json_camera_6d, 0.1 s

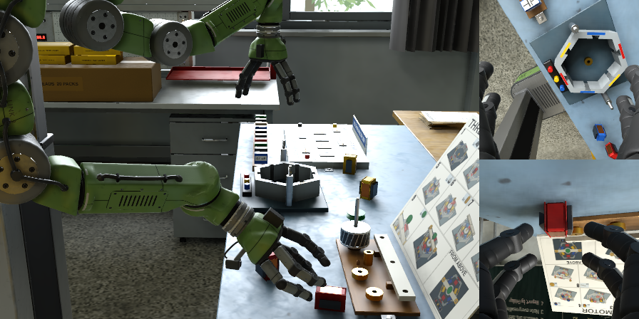R 129 203 1000, 80 61 1, 24 -32 92, 50, tips 18 -33 147, 18 33 147, -18 33 147, -18 -33 147. L 70 -165 1485, 0 94 33, 86 17 -48, 126, tips 18 74 147, 18 -74 147, -18 -74 147, -18 74 147. Base. Camera 574, 0 -94 -33
{"right": {"position": [0.129, 0.203, 1.000], "rotation": [-0.558, 0.729, 0.398, 0.235, -0.321, 0.917], "gripper": 0.050, "thumb": [0.018, -0.033, 0.147], "index": [0.018, 0.033, 0.147], "middle": [-0.018, 0.033, 0.147], "ring": [-0.018, -0.033, 0.147]}, "left": {"position": [0.070, -0.165, 1.485], "rotation": [0.504, -0.284, 0.816, 0.864, 0.167, -0.475], "gripper": 0.126, "thumb": [0.018, 0.074, 0.147], "index": [0.018, -0.074, 0.147], "middle": [-0.018, -0.074, 0.147], "ring": [-0.018, 0.074, 0.147]}, "base": [0.000, 0.000, 0.000]}

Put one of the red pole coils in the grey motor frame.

{"right": {"position": [0.148, 0.216, 0.995], "rotation": [-0.561, 0.731, 0.388, 0.219, -0.321, 0.921], "gripper": 0.050, "thumb": [0.018, -0.032, 0.147], "index": [0.018, 0.033, 0.147], "middle": [-0.018, 0.032, 0.147], "ring": [-0.018, -0.032, 0.147]}, "left": {"position": [0.071, -0.165, 1.485], "rotation": [0.504, -0.284, 0.816, 0.864, 0.167, -0.475], "gripper": 0.126, "thumb": [0.018, 0.074, 0.147], "index": [0.018, -0.074, 0.147], "middle": [-0.018, -0.074, 0.147], "ring": [-0.018, 0.074, 0.147]}, "base": [0.000, 0.000, 0.000]}
